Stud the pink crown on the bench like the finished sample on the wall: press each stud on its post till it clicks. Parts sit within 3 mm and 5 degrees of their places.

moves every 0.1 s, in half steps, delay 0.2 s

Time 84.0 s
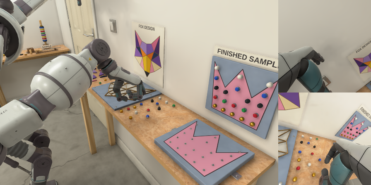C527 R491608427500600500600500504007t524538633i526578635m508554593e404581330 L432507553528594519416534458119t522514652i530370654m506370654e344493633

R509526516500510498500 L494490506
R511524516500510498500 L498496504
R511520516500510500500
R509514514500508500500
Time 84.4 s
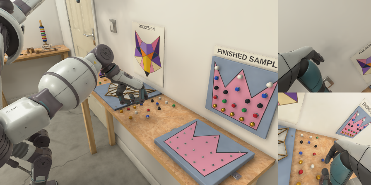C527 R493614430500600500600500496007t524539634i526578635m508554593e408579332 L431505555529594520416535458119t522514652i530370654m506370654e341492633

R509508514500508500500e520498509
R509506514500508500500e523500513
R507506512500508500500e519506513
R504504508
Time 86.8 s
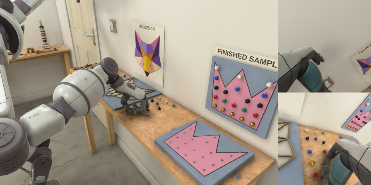C527 R495628437500600500599500488000t524543633i527573635m508554589e414587339 L431505555529594520416535458119t522514652i530370654m506370654e341492633

R527448487500504500500m500500496
R555458474500506500500m500500496e522478503
R578476463500508500500m500500496e522484505
R592490454500512500500e520494509
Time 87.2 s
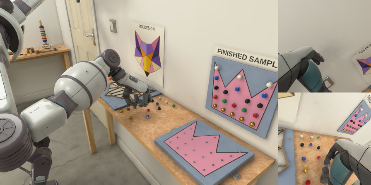C527 R501618434500600500599500485000t524544633i527573636m508554584e417583339 L431505555529594520416535458119t522514652i530370654m506370654e341492633

R594498452500512500500t501505497m500501497
R596500452500512500500t501506497i501494497
R596500452500512498500t501507496i501492496m500501498
R596500452500512498500t501508496
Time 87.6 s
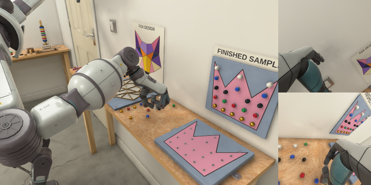C527 R522616424499600500597501477000t524544633i527573636m508555580e423583343 L431505555529594520416535458119t522514652i530370654m506370654e341492633

R594502452498512498500t501510496i501490495
R592502454498510498500t502511495i502489494
R586502458500510496500
R574506463500510496500
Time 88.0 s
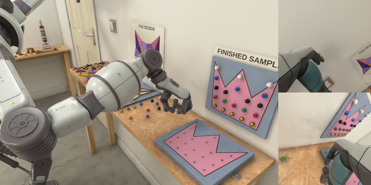C527 R545616412498600500595502468000t524544633i527573636m508556579e430586350 L431505555529594520416535458119t522514652i530370654m506370654e341492633

R559512471498508498500
R539518482498504498500
R522520491
R508514496
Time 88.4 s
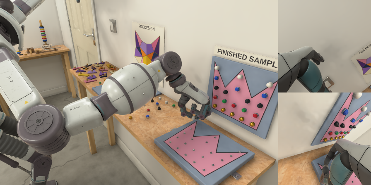C527 R556619407499600500593501463000t524544633i527573636m508556579e435588356 L431505555529594520416535458119t522514652i530370654m506370654e341492633

R502504498500502498500t501507497i501492496
Rt501504498i501495497m500500499
hold
R500502500
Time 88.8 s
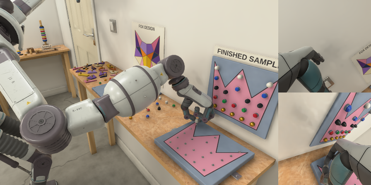C527 R557620406500600500593500462000t524544633i527573636m508556579e435589357 L431505555529594520416535458119t522514652i530370654m506370654e341492633

R500506500
R502512498
R502512500
R502510500
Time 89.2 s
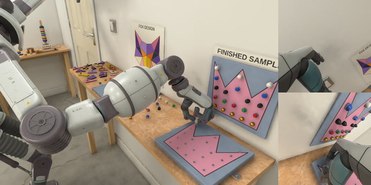C527 R557621406500600500593500462000t524543633i527573635m508556578e435590357 L431505555529594520416535458119t522514652i530370654m506370654e341492633

R500510500
R500510500
Rt501505498
R498504500t501506497i501494497m500500501
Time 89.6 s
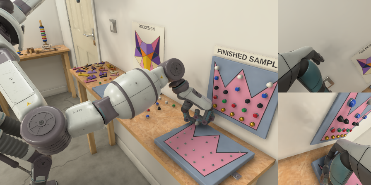C527 R557623406500600500593500462000t524543633i527573635m508556578e435590357 L431505555529594520416535458119t522514652i530370654m506370654e341492633

Rt501508497i501493497
Ri502491496
Rt501507497i501493497
R500502500t500502499i500498499
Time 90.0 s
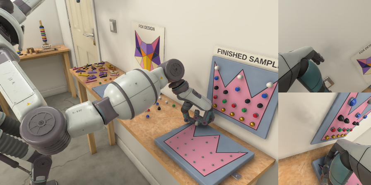C527 R557623406500600500593500462000t524544633i527573635m508556579e435591357 L431505555529594520416535458119t522514652i530370654m506370654e341492633

R500500500t500499500i499500500
Ri500501500
Rt500498500i500501500
Rt500498500i500502500
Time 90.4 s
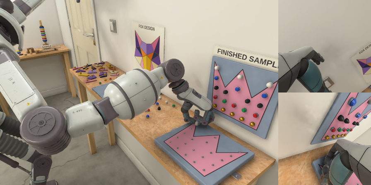C527 R557623406500600500593500462001t524543633i527574635m508556579e435590357 L431505555529594520416535458119t522514652i530370654m506370654e341492633

Rt500496500i499504500
hold
R500496500m500499505
R500490500i500501500m500500507
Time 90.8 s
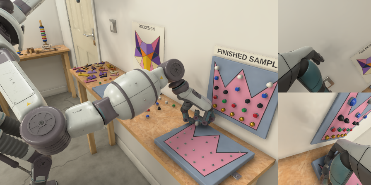C527 R557623406500600500593500462007t524540633i526577635m508556579e435591357 L431505555529594520416535458119t522514652i530370654m506370654e341492633

R500484500t500503500i500498500m500499513
R500480500t500506500i501495500
R500480498t500505500
R498486496i501495500
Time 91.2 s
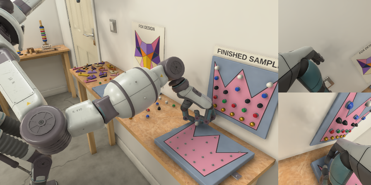C527 R557620406500600500593500462003t524541633i526576635m509554591e435590357 L431505555529594520416535458119t522514652i530370654m506370654e341492633

Rt500502500i500495500
Rt500502500i500495500
R500502500t500503500i501495500e500494496
R500504500t500503500i501495500
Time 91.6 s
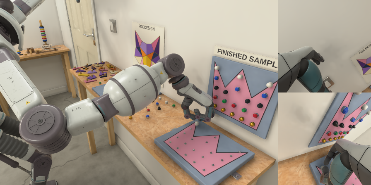C527 R557618405500600500593500462000t524545633i527570636m509554593e435589356 L431505555529594520416535458119t522514652i530370654m506370654e341492633

R500504500t500504500
R500510500t500504500
R500514500t500504500
R500518500t500501499i500498498m500500499
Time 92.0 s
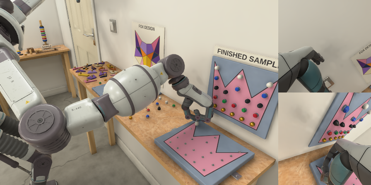C527 R557620405500600500593500462000t524549633i528566636m509554593e435588356 L431505555529594520416535458119t522514652i530370654m506370654e341492633

R500524500t500501499i500497499m500500496
R500532500t500502499i500496499
R500536500t501506498i501494498m500500496
R498536500498500502500t501508497i501492497m500500496
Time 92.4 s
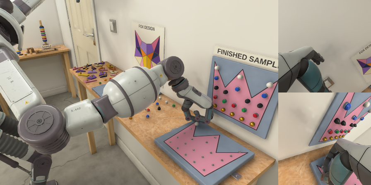C527 R557621405501600501593499462000t524548632i528565634m509554590e435589356 L430504555529594520416535458119t522514652i530370654m506370654e341492633

R500536500m500500496
Ri501493498m500500496
Rm500500496
R500530500m500500496
